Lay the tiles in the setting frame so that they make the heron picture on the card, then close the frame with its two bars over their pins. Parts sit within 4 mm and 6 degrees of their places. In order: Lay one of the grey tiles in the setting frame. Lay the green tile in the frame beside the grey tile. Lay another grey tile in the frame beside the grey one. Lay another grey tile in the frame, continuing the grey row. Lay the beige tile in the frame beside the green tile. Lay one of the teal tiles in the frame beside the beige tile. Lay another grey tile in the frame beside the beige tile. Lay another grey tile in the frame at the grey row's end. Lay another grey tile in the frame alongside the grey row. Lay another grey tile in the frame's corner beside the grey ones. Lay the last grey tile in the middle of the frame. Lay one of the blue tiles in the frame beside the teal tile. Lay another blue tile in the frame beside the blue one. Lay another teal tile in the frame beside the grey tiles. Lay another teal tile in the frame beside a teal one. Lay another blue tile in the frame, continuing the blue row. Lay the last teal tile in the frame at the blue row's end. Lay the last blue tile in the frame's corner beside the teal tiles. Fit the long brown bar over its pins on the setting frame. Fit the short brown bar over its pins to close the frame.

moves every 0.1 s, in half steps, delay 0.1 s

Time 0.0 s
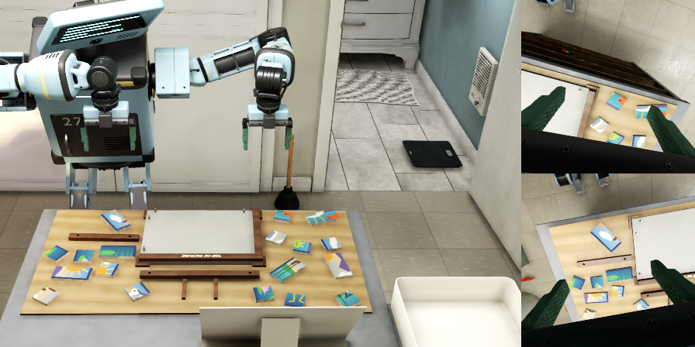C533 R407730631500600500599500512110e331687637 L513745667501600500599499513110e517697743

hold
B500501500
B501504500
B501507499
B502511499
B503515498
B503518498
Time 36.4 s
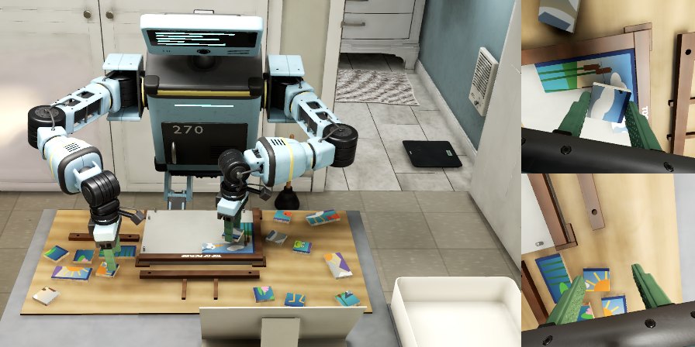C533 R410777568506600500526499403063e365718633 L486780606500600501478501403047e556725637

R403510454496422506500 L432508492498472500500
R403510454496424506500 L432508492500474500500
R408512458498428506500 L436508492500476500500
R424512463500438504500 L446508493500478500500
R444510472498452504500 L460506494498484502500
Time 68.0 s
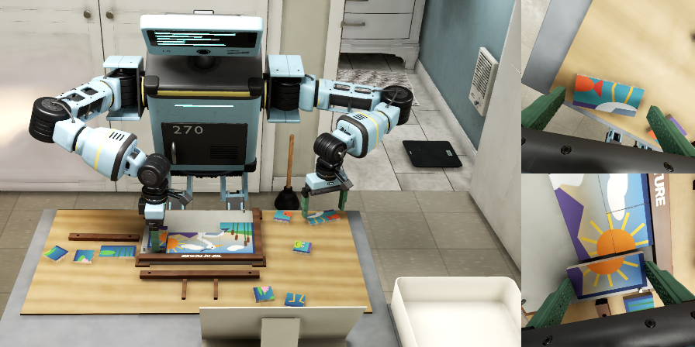C533 R440787608499600499505500400095e370711631 L557789647500600500408500461110e609725702

R504508500500500500510 L500520500500500500481
R500504500500500500505 L500512500
hold
hold
hold
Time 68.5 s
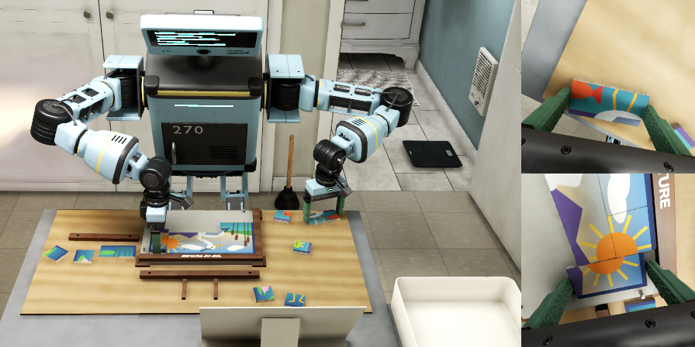C533 R441789608499600499505500400100e371712631 L557792647500600500408500461095e609726702

R500496500494500500500 L500492500500500500495
R500492498488500499500 L500480500
R500490498486498497500 L496466500500496500500
R502492496486498497500 L490456497500490500500
R501494490490500499500e500488502 L474456492500478498500
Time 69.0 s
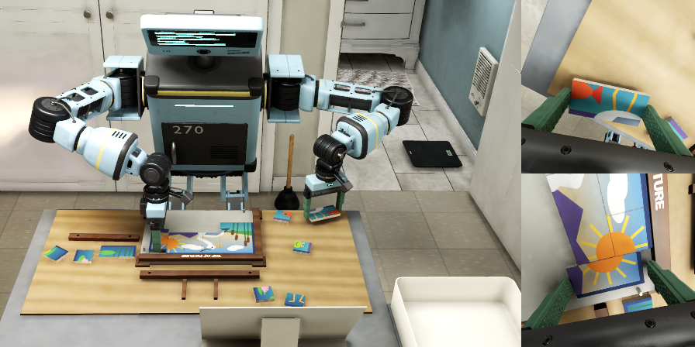C533 R441787607501599490506490401100e369710632 L556785647500600500409500458095e609725701

R501498482e506494498 L457462487500462498500
R501500480e506498498 L437472484500446500500e484488433
R501502484 L421480481500432502500e475488418
R501500488 L413488479500424500500e468492408
L413494479500422500500e454496403
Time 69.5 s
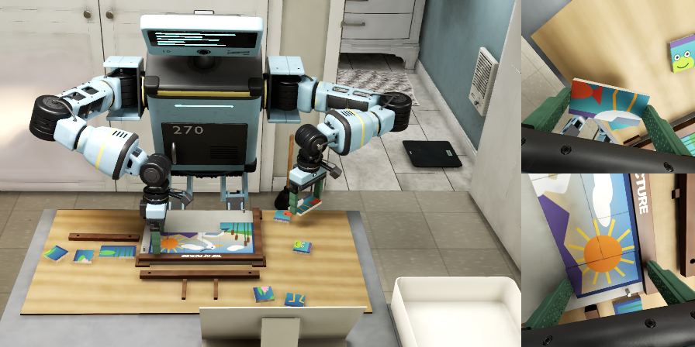C533 R441787603500599489505489401101e371709631 L536778641501600500450500413095e604722682

L411498478500420500500e450498407
R500498504 L409500476500418500500e444500408
R497494510 L407500476500416502500e437498414
R488486507 L405500476500412502500e427500417
R474476496502500500463 L401500476500410500500e415498419
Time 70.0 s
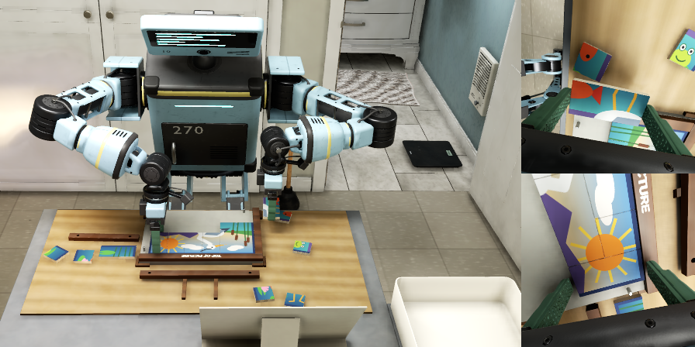C533 R439784604500599488505488401100e369708632 L510778635501600500527500404095e587722657

R443478484508500501500 L397504476500408500500e411502424
R413482475512500501500 L397506476500408500500e410504434
R405488474512500501500 L397508476500408500500e405506442
R413496477512498501500 L399510476498408500500e409506452
R437502484508498501500 L407512476498414500500e408508460
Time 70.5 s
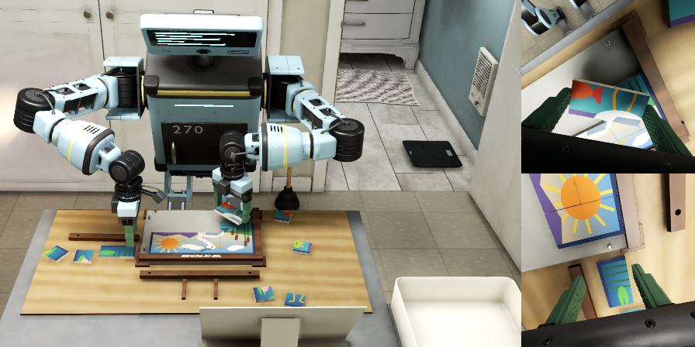C533 R417781598500600498506498400063e356708639 L482780628501600500591499458095e560723639

R463504490504500500500 L415512477498422502500e418508471
R482504497 L429512482500436502500e433510480
L445506485498450502500e447504487
L464506492500466500500
R502500500 L480504495500480500500
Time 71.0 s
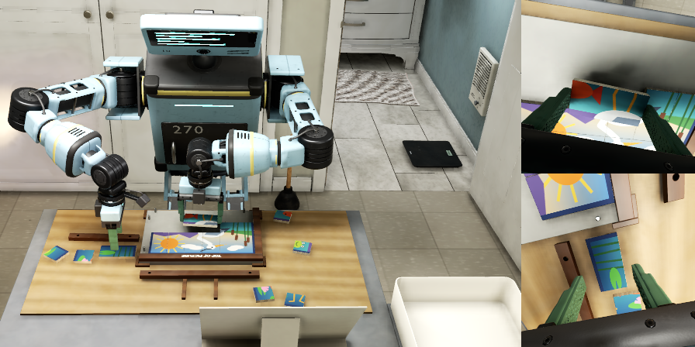C533 R414781597500600500506500400063e353709641 L467783624501600501600499505095e543725634

hold
hold
hold
hold
R500516500 L500512502498500500500
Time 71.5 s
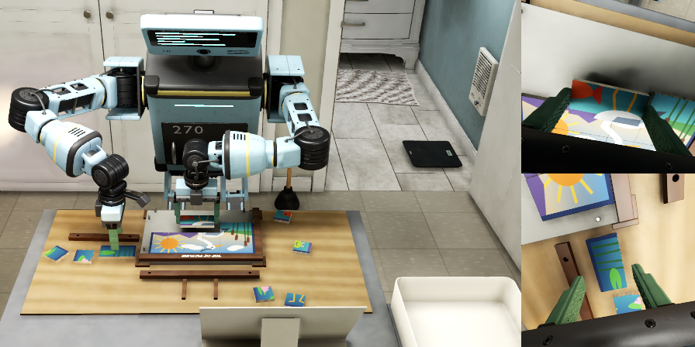C533 R414782597500600499506499400063e353709641 L466783624500600500600500507095e542725633

R500534500 L500524502
R500542500 L500526500
R500536500 L500520496
R500528502 L500512494
R500518500500500500480 L500506494498500500510
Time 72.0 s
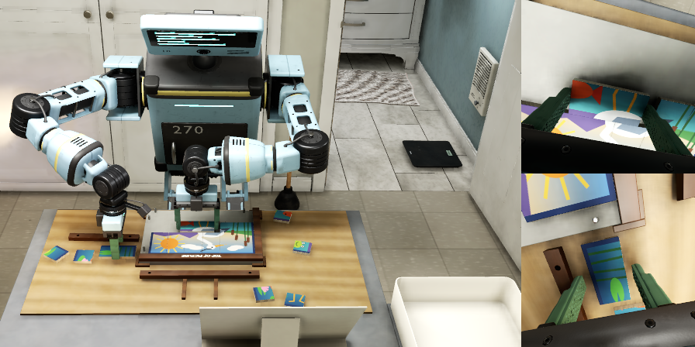C533 R414791597500600500506500400061e354714640 L466789623501600500600499507095e542728634

R500508500 L500502498500500500505
hold
hold
hold
R500500500500500500495 L502496500500500496500
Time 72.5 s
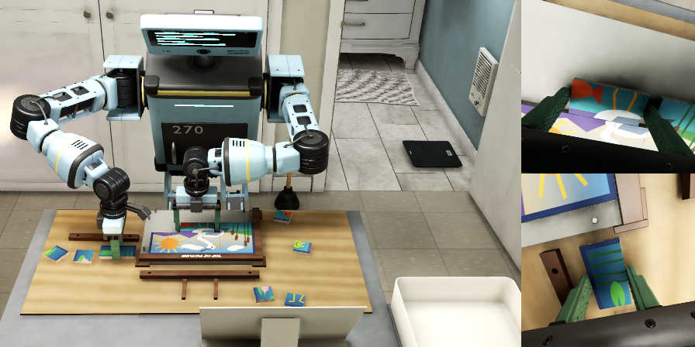C533 R414791597500600500506500400047e354714639 L467789623501600500600499507100e542728634

L502492500501500490500
L504492500501500488500
L508494501501500490500
L514498499
L518500497
